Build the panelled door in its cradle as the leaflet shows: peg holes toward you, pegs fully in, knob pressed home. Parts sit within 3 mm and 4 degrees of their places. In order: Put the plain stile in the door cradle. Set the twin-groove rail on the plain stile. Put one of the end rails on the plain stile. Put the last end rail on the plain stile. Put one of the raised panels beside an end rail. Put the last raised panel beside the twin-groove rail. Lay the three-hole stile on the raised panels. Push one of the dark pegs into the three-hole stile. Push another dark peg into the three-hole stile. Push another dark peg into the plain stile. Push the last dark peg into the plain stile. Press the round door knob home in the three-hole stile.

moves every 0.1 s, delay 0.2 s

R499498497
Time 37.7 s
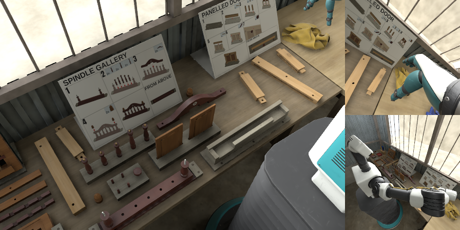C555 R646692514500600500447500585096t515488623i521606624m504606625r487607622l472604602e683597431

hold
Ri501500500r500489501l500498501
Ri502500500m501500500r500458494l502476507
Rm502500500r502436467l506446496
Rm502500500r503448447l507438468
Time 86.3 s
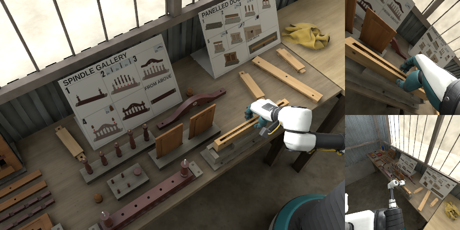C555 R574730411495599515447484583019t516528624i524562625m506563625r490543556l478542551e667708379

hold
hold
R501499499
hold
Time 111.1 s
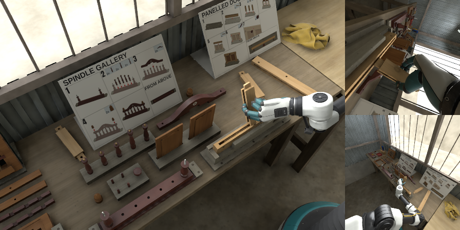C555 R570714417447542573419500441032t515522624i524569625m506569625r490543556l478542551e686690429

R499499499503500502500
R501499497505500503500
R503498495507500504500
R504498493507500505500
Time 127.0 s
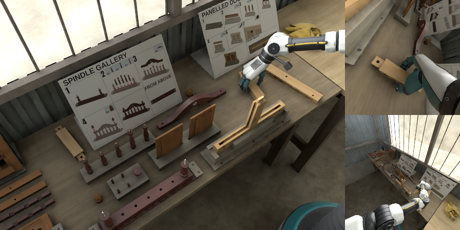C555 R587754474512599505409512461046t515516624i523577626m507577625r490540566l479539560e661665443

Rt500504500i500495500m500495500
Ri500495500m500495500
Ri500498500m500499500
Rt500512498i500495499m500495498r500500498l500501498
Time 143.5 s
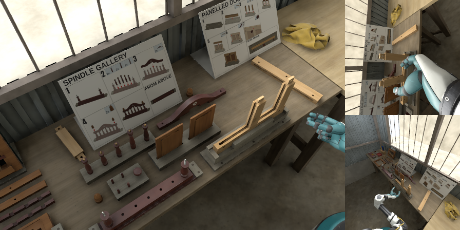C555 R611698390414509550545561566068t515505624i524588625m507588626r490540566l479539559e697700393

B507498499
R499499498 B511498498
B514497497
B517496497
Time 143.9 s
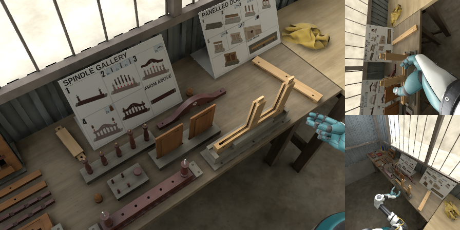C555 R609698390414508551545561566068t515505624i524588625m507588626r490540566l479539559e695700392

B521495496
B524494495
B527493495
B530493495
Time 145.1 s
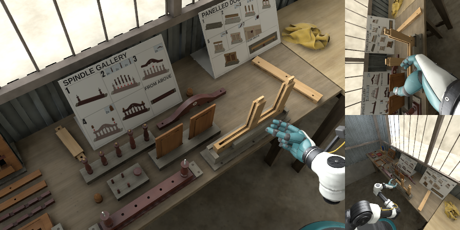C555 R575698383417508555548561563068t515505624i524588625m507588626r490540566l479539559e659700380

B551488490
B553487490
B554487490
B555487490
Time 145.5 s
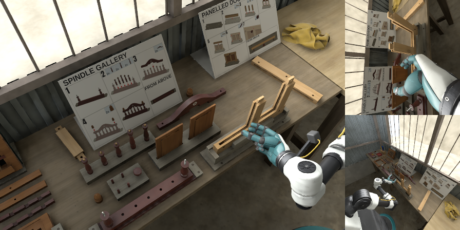C555 R555698380419508558550561562068t515505624i524588625m507588626r490540566l479539559e639700374

B556486489
B557486489
B558486489
B557486489
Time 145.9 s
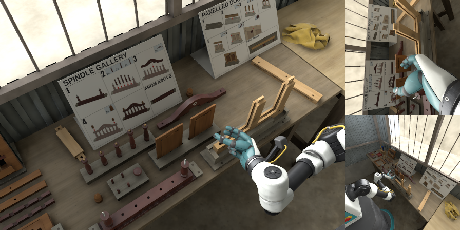C555 R534698377421508560552561560068t515505624i524588625m507588626r490540566l479539559e618700369

B558486489
B558486489
B557486490
B556486490
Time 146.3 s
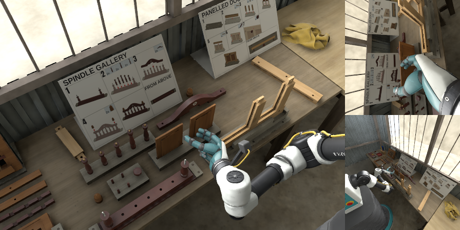C555 R512698375423508563554561558068t515505624i524588625m507588626r490540566l479539559e595700364

B556486489
B556486489
B554487490
B552488491
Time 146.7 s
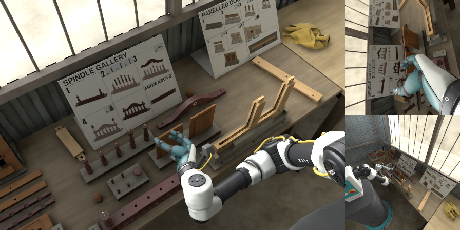C555 R490698374425508565556561557068t515505624i524588625m507588626r490540566l479539559e573700360

B550488491
B549488490
B547488491
B545489492
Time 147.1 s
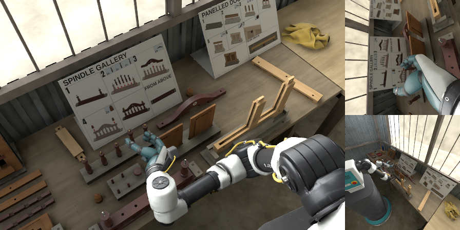C555 R470698373427509567558561555068t515505624i524588625m507588626r490540566l479539559e553701357

B542490492
B540491492
B537491493
B535491493
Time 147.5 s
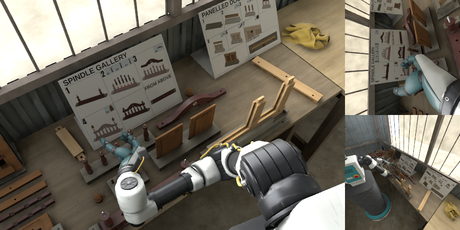C555 R453698373428509569559561554068t515505624i524588625m507588626r490540566l479539559e536701355

B532492494
B529493495
B526494495
B522495495
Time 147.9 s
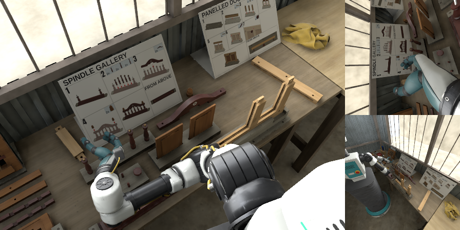C555 R440698374430509571560561552068t515505624i524588625m507588626r490540566l479539559e523700354

B519496496
B516496497
B513497498
B509498499
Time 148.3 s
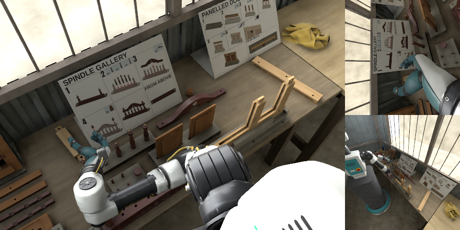C555 R432698374431509572561561552068t515505624i524588625m507588626r490540566l479539559e516701353

B506499499
hold
hold
hold
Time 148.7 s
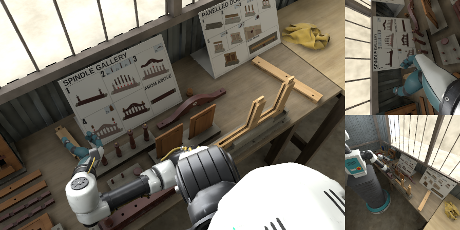C555 R428698374431509572561561551068t515505624i524588625m507588626r490540566l479539559e513701353

hold
hold
hold
R490504504495504505500
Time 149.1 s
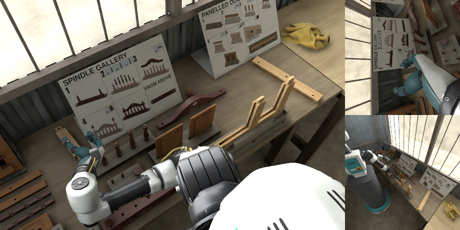C555 R429698374431508572561561551068t515505624i524588625m507588626r490540566l479539559e513700353

R480509510489507511500
R470513516484511515500
R466515519481513516500
R466516519478514516500
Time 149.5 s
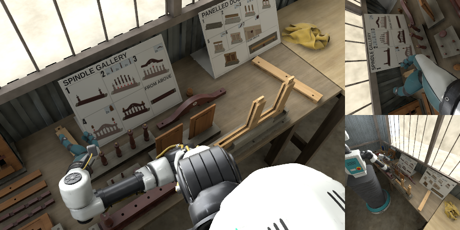C555 R422701378436510577556574537068t515505624i524588625m507588626r490540566l479539559e506698355

R469516518476515516500
R474517515476516515500
R477518512475516513500
R482519508475517512500
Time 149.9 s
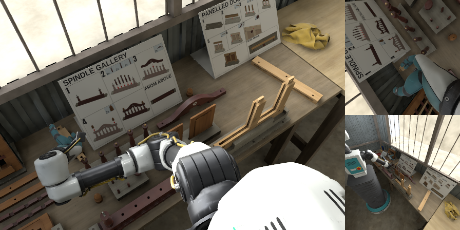C555 R410709386451523584541591500068t515505624i524588625m507588626r490540566l479539559e494691361

R486519506476518512500
R489520504476519511500
R492519502476519509500
R494517501476520508500
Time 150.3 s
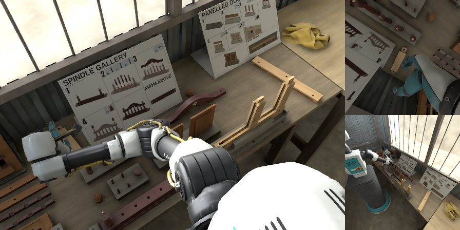C555 R404719390467544583521590461068t515505624i524588625m507588626r490540566l479539559e488683367

R496516501477521507500
R497514502478522507500
R499514502478522506500
R501513502478523505500
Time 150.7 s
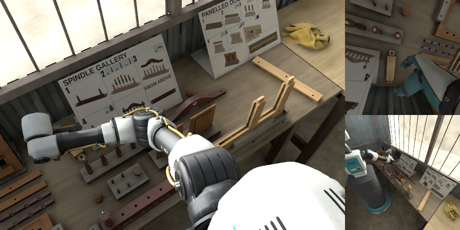C555 R402727390485567572496573432068t515505624i524588625m507588626r490540566l479539559e486676372

R502513502479524505500
R503512503480525504500
R505511504481525503500
R506510505481525503500
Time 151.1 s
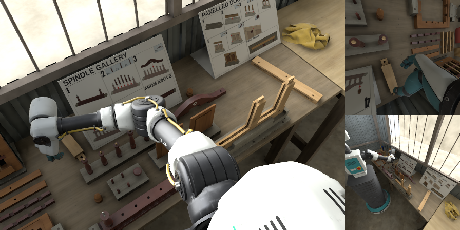C555 R403734391502586552466549420068t515505624i524588625m507588626r490540566l479539559e486670376

R508509506482525502500
R508507507485523502500
R508506507487520501500
R506503505491514501500
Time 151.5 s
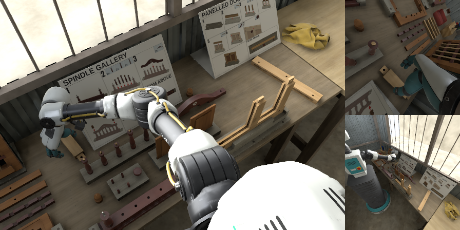C555 R406739392513596526437528427068t515505624i524588625m507588626r490540566l479539559e487665380

R504501503494510500500
R503499501497505500500
R502499500
hold
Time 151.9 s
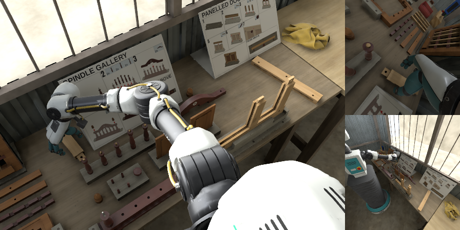C555 R407740394516598514427521436068t515505624i524588625m507588626r490540566l479539559e488663381

hold
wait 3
R502498498
hold
R502498498
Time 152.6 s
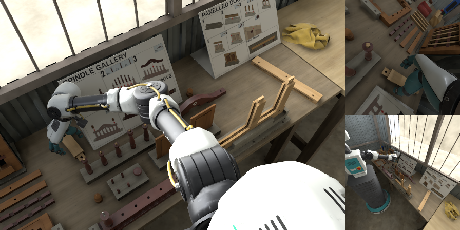C555 R408741394516598514427521435068t515505624i524588625m507588626r490540566l479539559e488663381

hold
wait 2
R502506499t500505500i500494500m500495500
R502515498
R503523497t500505500i500494500m500495500
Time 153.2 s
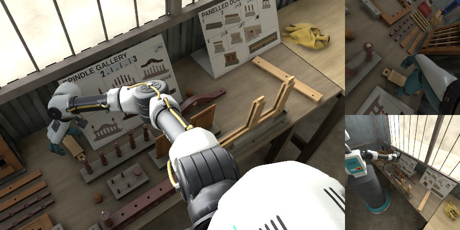C555 R408741394516598514427521435068t515505624i524588625m507588626r490540566l479539559e488663381

R503523498t500505500i500495500m500495500
R503520498t500504500i500495500m500495500
R502513498t500504500i500495500m500495500
R501508498t500504500i500495500m500494500
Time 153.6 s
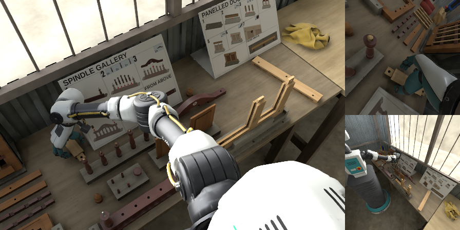C555 R409750394516598513427521436055t515511624i524580625m507582626r490540566l479539559e486671376

R501503499t500504500i500495500m500494500
Rt500504500i500495500m500494500
Rt500504500i500495500m500495500
Rt500504500i500495500m500494500
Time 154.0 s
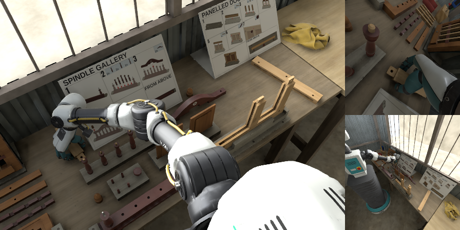C555 R409754393516598514427521435043t515516624i524574625m507574626r490540566l479539559e485673374

Rt500499500i500495500m500499500
Rt501508499i499497500m500496499
Rt501518496i499494498m499493497r500500497l500500498
Rt502526494i499492497m499490496
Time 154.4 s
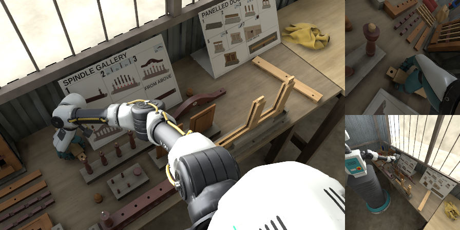C555 R409754394516598514427521435039t515516625i524570626m507571626r490540566l479539559e485673374

Ri499491497r500500497l501500497
Ri499488497m500488496r500500497l501501497
hold
Rr500500497l500500498
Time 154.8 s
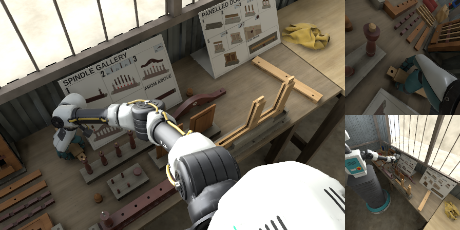C555 R409754394516598514427521435036t515520624i524570625m506571625r490540563l479539557e485673374

R501494499r500500497l500500498
R501487499
R499477498501499501500r500501497l500501498
R497468496504499501500
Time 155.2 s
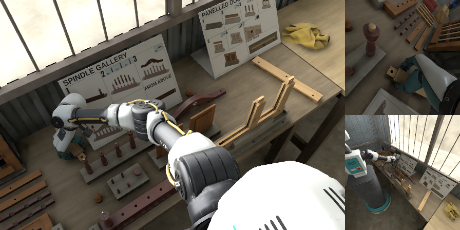C555 R409753394516598514427521436036t515520624i524570625m507570625r490540559l479540554e486672375

R492467492508497501500
R486473486514495502500t502523495r500501499l500501499
R481479480518494504500
R478482476521494506500
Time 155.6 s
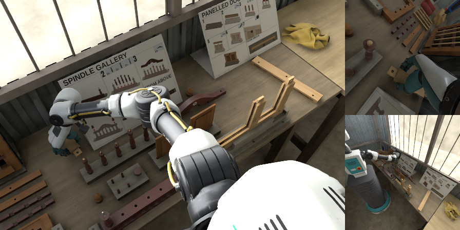C555 R406742392514597522428525435036t515520624i524570625m507570625r490541557l478541552e489665380

R480482473522495508500r499501499
R484480469522497510500
R489477467522499512500
R493474466521500515500
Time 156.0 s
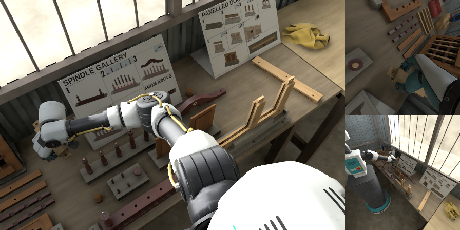C555 R397735383503587549430537439036t515520624i524570625m507570625r490542556l478542551e491674376

R499471465519502517500
R504467465518503519500
R510464468516504520500
R515462471515505521500
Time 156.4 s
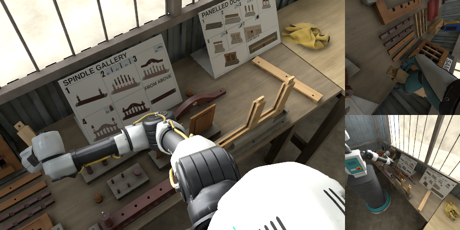C555 R395724370487569571421536450036t515520624i524570625m507570625r489542556l478542551e496687367

R518463475513507520500
R519466479511507519500
R518473484509506515500
R514480489506504511500
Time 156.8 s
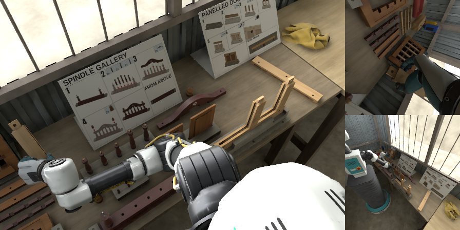C555 R400708360476549584409519463036t515520624i524570625m507570625r489542556l478542551e504698355

R509487494504503507500
R504494497
hold
hold
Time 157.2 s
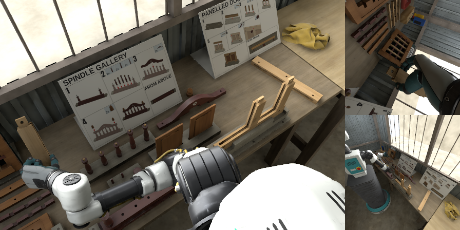C555 R405701356474540588405508469036t515520624i524570625m507570625r489542556l478542551e508701350

hold
hold
R499499499t503523494r500501499l500500499
R499500499
hold
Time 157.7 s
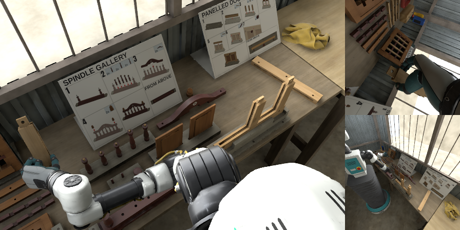C555 R405701356475539588405508469036t515520624i524570625m507570625r489542556l478542551e508702350

hold
hold
B498500500
B493500500
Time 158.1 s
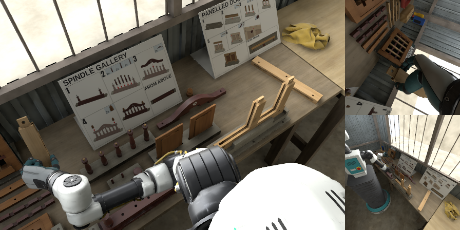C555 R405701356475539588405508469035t516520624i524570625m507570625r490543555l478542550e508702350

B486501500
B479501501
B471502501
B464502501
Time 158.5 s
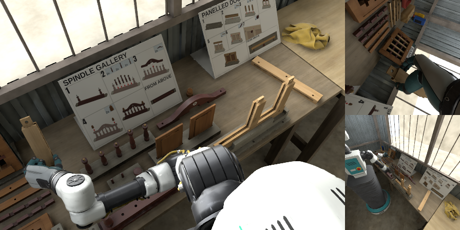C555 R410701357475540588405509469035t516520624i524570625m507570625r490543555l478542550e514702352

B458502501
B452503501
B446503501
B442503501
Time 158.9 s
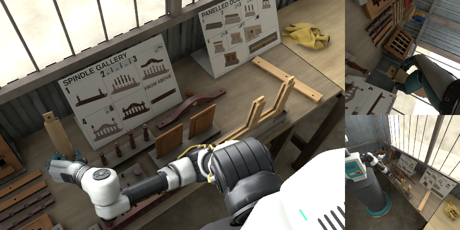C555 R427701362474539588405509469035t516520624i524570625m507570625r490543555l478542550e531702356

B438503501
B433504501
B431504501
B430504502
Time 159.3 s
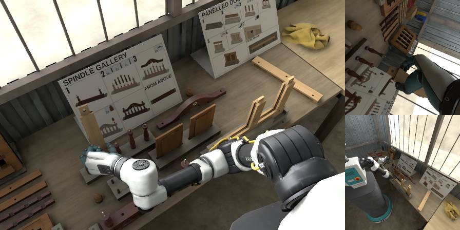C555 R452701369474539588406509468035t516520624i524570625m507570625r490543555l478542550e556702363

B428504502
Rt501523494 B428504501
B429504501
B429504502
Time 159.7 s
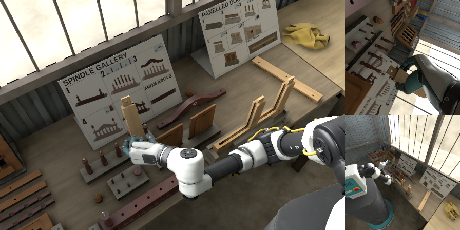C555 R482701377474539588406508468035t516520624i524570625m507570625r490543555l478542550e585702371

B432503502
B435503501
B439503501
B442503501
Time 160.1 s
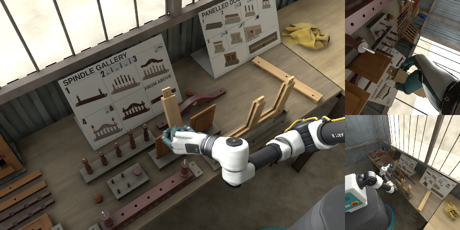C555 R511701385473539588406508467035t515520624i524570625m507570625r490543555l478542550e614702380

B447503501
B453503501
B458503501
B465502501
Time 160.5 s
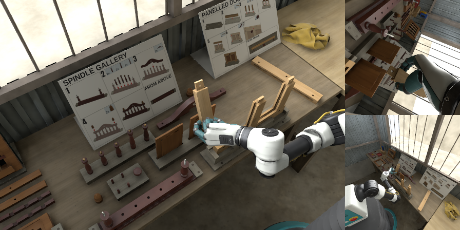C555 R533701391473539588406508467035t515520624i524570625m507570625r490543555l478542550e636702386

B472501501
B479501501
B486501500
hold
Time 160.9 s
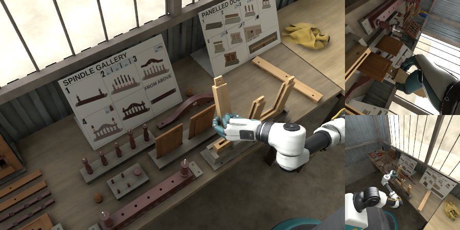C555 R545701394473540588406508467035t515520624i524570625m507570625r490543555l478542550e648702390

hold
hold
hold
hold
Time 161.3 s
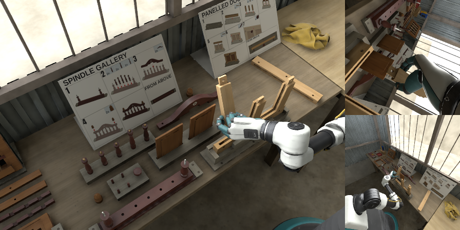C555 R546701394473540588406509467035t515520624i524570625m507570625r490543555l478542550e649702390

hold
hold
hold
hold
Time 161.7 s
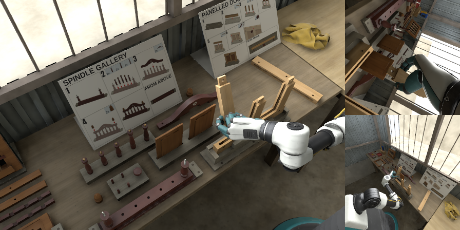C555 R546701394473539588406508467035t515520624i524570625m507570625r490543555l478542550e649702390

R495512498500500501500
R491526497501500502500
R491536496t500523494
R494538496500500500500
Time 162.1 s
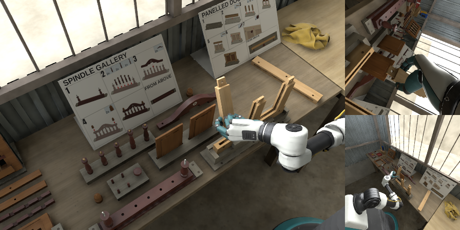C555 R544706394472539588406508467035t515520624i524570625m507570625r490543555l478542550e650703387

R497532497499500499500
R500523498
R501512498500500499500
hold
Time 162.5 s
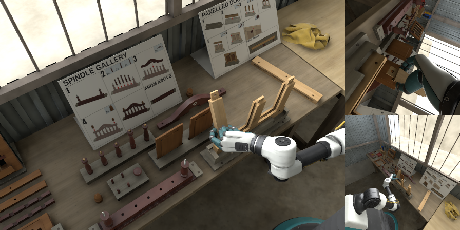C555 R543720393473539588406508467035t514520624i524570625m507570625r490543555l478542550e652706382

hold
R500498499t503523495
hold
hold
hold
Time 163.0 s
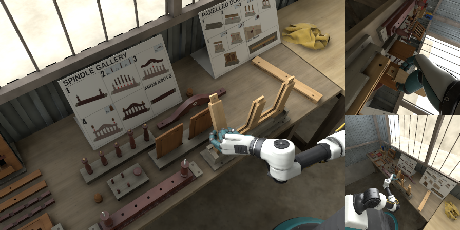C555 R543721393473540588406509467035t514520624i524570625m507570625r490543555l478542550e653706381

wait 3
R500498499
hold
hold
R501499499501498501500
R502501500502494503500
R503503500503492504500
